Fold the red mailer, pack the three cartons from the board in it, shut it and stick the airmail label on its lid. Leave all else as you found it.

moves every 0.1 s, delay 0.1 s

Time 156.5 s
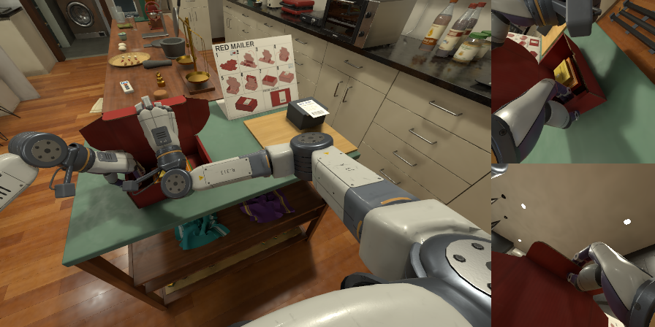C546 R436569366455500589500400500000t515541623i525553625m507553626r490543556l478541551e539583337 L416616341488599512417496445005t514461623i524442625m506440625r490457556l478458551e374578249

R498519505506500502500
R498516505504500502500
R498513504
hold
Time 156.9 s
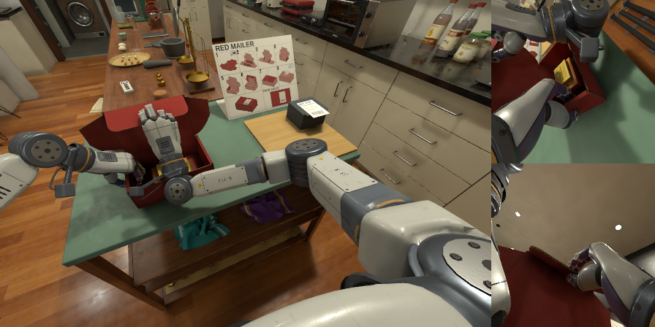C546 R435573367455490589505401491000t515539624i525552625m506553625r490543556l478541551e537587335 L416616341488599512417496445005t514461623i524442625m506440625r490457556l478458551e374578249

hold
R499504503t503519493i497491496m499487493 L500502500t503490497i499504499m500505498
R500499501498500498500t501506498i499497499m500495498 L500501500t501497499i500501500m500502499
R503489494494500496500t499499500i500501500m499501500e509492505 L500500500t500501500i500499500m500499500
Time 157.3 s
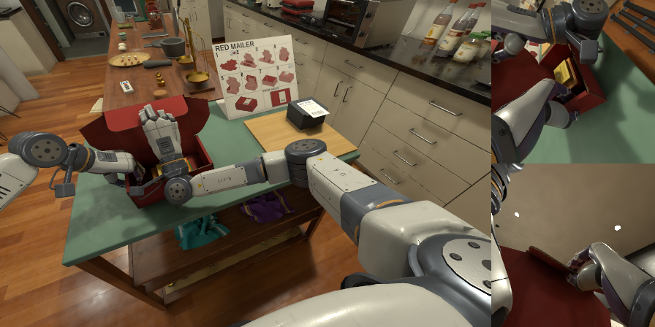C546 R435573367455490589505401491000t516539624i524552625m509552625r490543556l478541551e537587335 L416616341488599511417496445005t514461623i523442625m506440625r490457556l478458551e374578249

R509481486491500495500t499497499i500504500m498504500e514488507 L499497500500500498500t500503500i500497500m500497500
R517482479492500496500t500496500i500505500m499505500 L496483501503502487500t500504500i500495500m500495500
R523488478494500497500t500484500i501518500m500517499r500498504l500500503 L492469501505503476500t501515500i500486500m500487499r500502504l501502502
R527496486490495498500t500483501i500520500m499520500r500499503l500499503 L487464499505501470500i500489500m500490500r500501504l500501502
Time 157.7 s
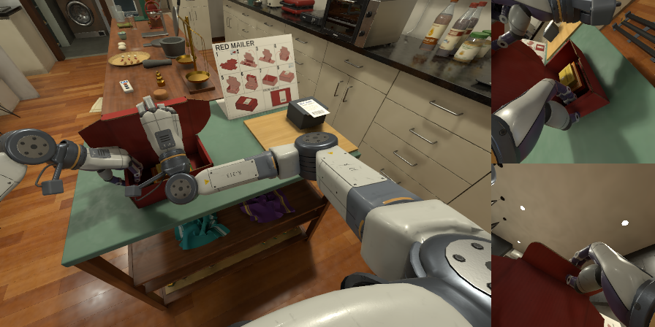C546 R441566360455502589499400502008t516535624i525558625m507558625r490543556l478541551e542583337 L416610341501599514416508447014t514466624i524437625m506435625r490457556l478458551e373578247

R532500497484491499500i499515500m499514500r500498506l501498506e545493502 L483467496503497470500r500502507l501502505
R539505509478487499500i499505500r500500504l500499503e560485500 L478474492495486475500l500501504
R543509517473483499500r500500504l500500503e574477495 L475482488486475480500t500502501r500500503
R547512522469481499500r500500502l500500502e583472486 L472486485481470482500m500501500r500500502l500500502
